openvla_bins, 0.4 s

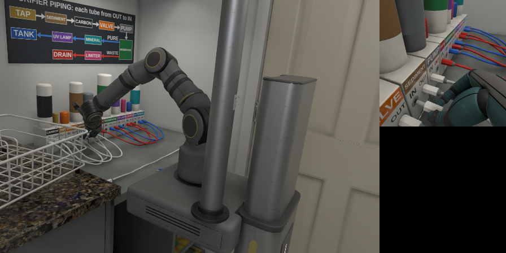R -429 44 1231, -67 61 42, 50 -4 86, 2, tips 14 30 104, 13 51 105, 6 38 52. Base. Camera 447, 9 -96 -26

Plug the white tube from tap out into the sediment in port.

125 128 129 128 128 128 0 128 128 128 128 128 128 128 128 128 128 128 128
